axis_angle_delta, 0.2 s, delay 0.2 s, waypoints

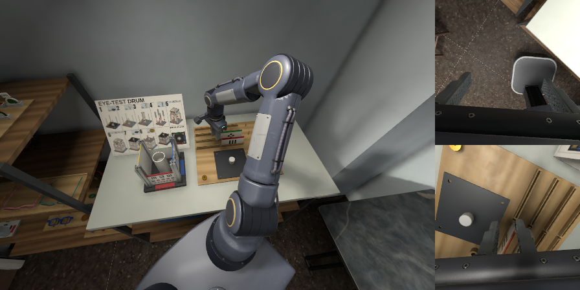R 432 -405 991, 0 1 -100, 100 -10 0, 26. L 423 331 1174, 0 0 -100, 0 -100 0, 110. Base. Head -42 52. Camera 28 -51 1602, 46 -41 -79, -67 -74 0

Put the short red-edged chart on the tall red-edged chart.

right position: -2.7 -9.7 -3.5; rotation: -0.02 0.00 -1.00 27.3
left position: 0.0 0.0 0.0
base: 0.0 0.0 0.0
head: 0.4 -0.1
